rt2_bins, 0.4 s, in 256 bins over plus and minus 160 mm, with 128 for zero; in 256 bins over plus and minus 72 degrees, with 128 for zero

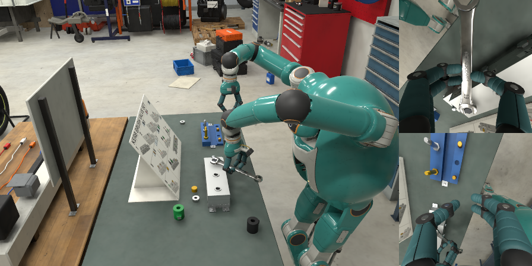R 342 -299 176, 0 2 -100, -99 -14 0, 20, tips 0 -19 145, 12 18 146, -12 18 146. L 403 -5 68, -12 -8 -99, 81 57 -15, 13, tips 0 17 130, 12 -14 131, -12 -13 131. Base. Camera 732 1007 830, -16 -86 -49, -98 20 -4

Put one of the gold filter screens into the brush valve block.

0 128 128 128 128 128 128 214 128 128 128 128 128 128 128 128 128 130 129 128 128 128 126 255 128 128 128 128 128 128 128 128 128 128 128 128
